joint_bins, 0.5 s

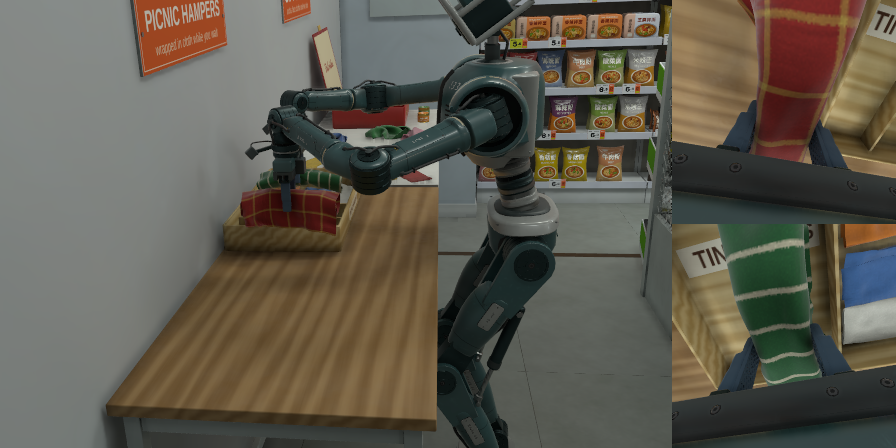R joints 82 14 -77 67 79 -96 52, 553 -57 161, 0 1 -100, 1 -100 -1, 54. L joints 71 35 -62 85 73 -105 44, 526 204 166, 0 0 -100, 1 -100 0, 49. Torso joints 420. Base. Camera 159 1850 706, 14 -93 -34, -99 -14 -4

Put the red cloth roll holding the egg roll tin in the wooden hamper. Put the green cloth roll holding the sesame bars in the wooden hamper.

125 126 127 116 125 133 119 117 128 128 128 128 128 128 128 108 128 128 128 128
